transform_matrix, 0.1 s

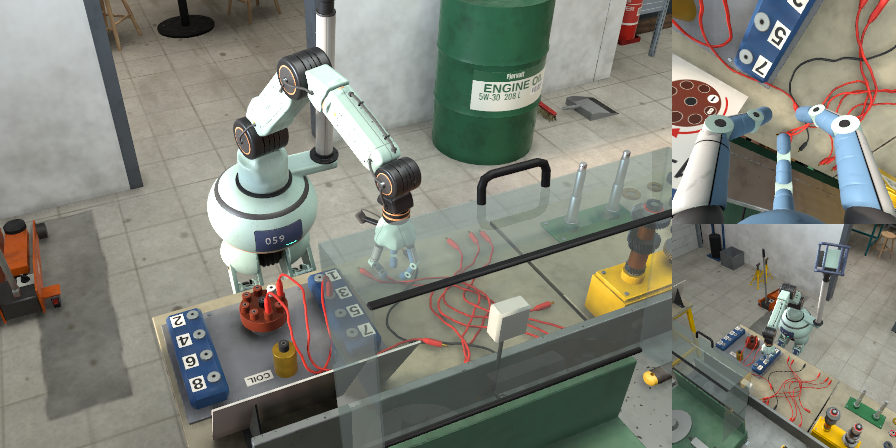R 545 130 233, 0 -1 -100, -7 100 -1, 32, tips 0 -24 147, 21 12 147, -21 12 146. Base. Camera 1617 -423 1280, -74 29 -60, 38 92 -3
matrix: -0.998 -0.065 -0.003 0.545 -0.065 0.998 -0.012 0.130 0.004 -0.012 -1.000 0.233; gripper: 0.032; thumb: 0.000 -0.024 0.147; index: 0.021 0.012 0.147; middle: -0.021 0.012 0.146
base: 0.000 0.000 0.000

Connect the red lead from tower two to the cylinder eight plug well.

matrix: -0.947 -0.321 0.003 0.562 -0.321 0.947 -0.004 0.154 -0.001 -0.005 -1.000 0.203; gripper: 0.033; thumb: 0.000 -0.024 0.146
